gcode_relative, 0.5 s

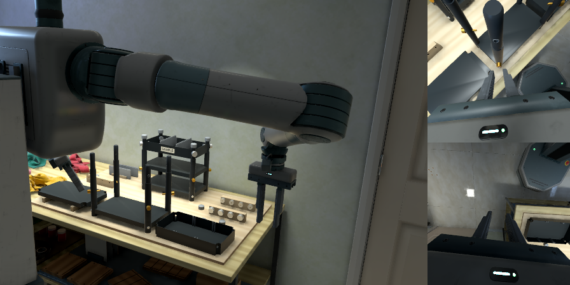R 467 -416 1017, 0 0 -100, -16 99 0, 40. L 329 379 924, 40 -20 -90, -39 -92 3, 25. Base. Camera -410 -917 1511, 75 61 -26, 65 -76 5

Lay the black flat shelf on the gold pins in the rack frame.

T2 G91 G1 X-5.1 Y10.2 Z0.8 A-1.1 B-1.3 C3.9 S25.0
